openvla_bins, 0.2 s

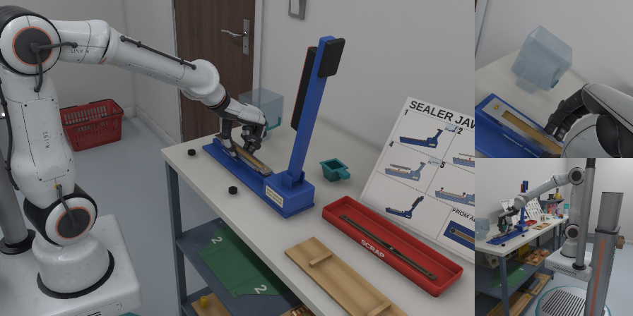R 13 -25 1222, 3 84 54, 84 -31 45, 27, tips 21 42 176, 34 90 178, 9 91 177, -14 60 80, -31 60 72. Base. Camera 670, 1 -86 -52

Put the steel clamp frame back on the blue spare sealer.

128 128 128 128 128 128 25 127 115 132 129 133 130 129 134 130 128 128 128 128 128 128 128 128 128
